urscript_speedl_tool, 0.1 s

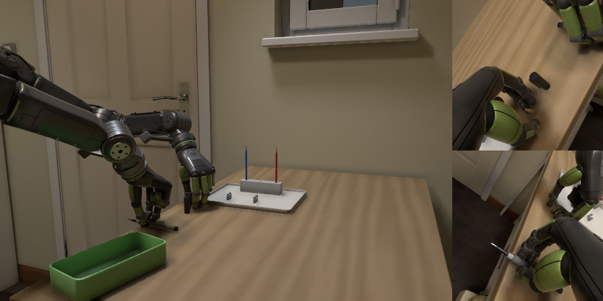R -183 303 857, -1 100 1, 43 0 90, 6, tips 16 35 124, 24 57 124, 7 56 125, -10 43 56, -22 42 51. L -88 302 989, 1 100 0, -58 1 82, 19, tips 15 -30 124, 24 -64 125, 6 -65 126, -10 -40 66, -21 -39 59. Base. Camera 317, 0 17 99, 100 2 0

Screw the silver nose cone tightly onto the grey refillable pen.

speedl(in_tool([0.000, 0.000, 0.000, 0.00, 0.00, 0.00]), a=5) # right
rq_move(255) # right
set_thumb([0.000, 0.000, 0.000]) # right
set_index([0.000, 0.000, 0.000]) # right
set_middle([0.000, 0.000, 0.000]) # right
set_ring([0.000, 0.000, 0.000]) # right
set_little([0.000, 0.000, 0.000]) # right
speedl(in_tool([-0.007, -0.002, -0.017, 0.00, 0.00, 0.00]), a=5) # left
rq_move(197) # left
set_thumb([0.000, 0.000, 0.000]) # left
set_index([0.000, 0.000, 0.000]) # left
set_middle([0.000, 0.000, 0.000]) # left
set_ring([0.000, 0.000, 0.000]) # left
set_little([0.000, 0.000, 0.000]) # left
set_base([0.000, 0.000, 0.00])
